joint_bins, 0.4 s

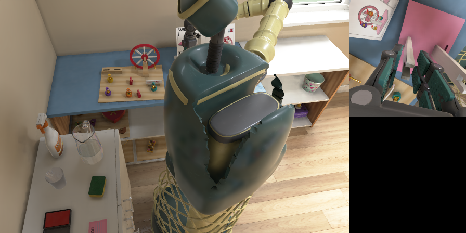R joints 111 63 51 114 90 68 -32, 647 -374 191, 0 -1 -100, -98 18 0, 28. Torso joints 749. Base. Camera -452 505 1230, 53 -38 -76, -56 -83 3

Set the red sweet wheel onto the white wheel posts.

138 129 136 129 138 144 129 65 129 128 128 128
